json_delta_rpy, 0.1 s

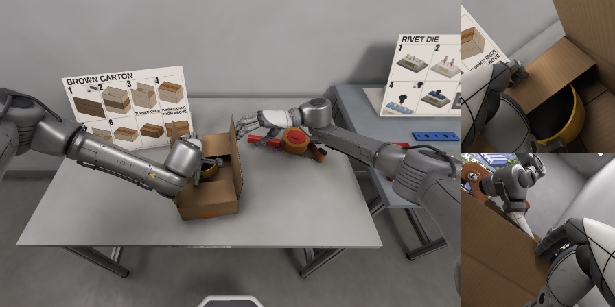R 637 -65 939, -6 64 -77, -7 76 64, 75, tips 11 5 134, 25 97 136, 7 97 135, -12 97 132. L 593 109 862, 6 1 -100, -99 -9 -6, 104, tips 6 40 114, 25 -141 112, 7 -142 112, -11 -143 108. Base. Head 0 52. Camera 131 -1 1509, 62 0 -79, 0 -100 0

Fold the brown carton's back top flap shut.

{"right": {"position": {"x": -1.4, "y": 9.9, "z": -1.4}, "grip": 0.73}}
